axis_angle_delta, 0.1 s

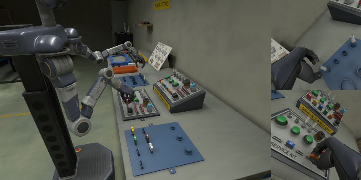R 395 -84 54, -1 0 -100, 100 -1 -1, 4, tips 15 37 124, 24 55 125, 7 56 125, -10 42 56, -22 42 51. L 612 436 100, 0 0 -100, -98 22 0, 30, tips 15 -24 124, 24 -69 125, 6 -69 125, -10 -40 66, -21 -40 59. Base. Camera 286 -843 544, 19 86 -47, 98 -22 -1

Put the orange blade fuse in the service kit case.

right position: 0.0 -0.2 0.0; rotation: 0.99 -0.15 0.08 0.1; gripper: 0.0; thumb: 0.2 1.6 -0.6; index: -0.2 -0.9 -0.4; middle: -0.1 -0.7 -0.3; ring: 0.0 0.0 0.0; little: 0.1 0.0 0.0
left position: 0.0 -0.2 0.0; gripper: 3.0; thumb: 0.0 0.0 0.0; index: 0.0 0.1 0.0; middle: 0.0 0.0 0.0; ring: 0.0 0.0 0.0; little: 0.0 0.0 -0.1
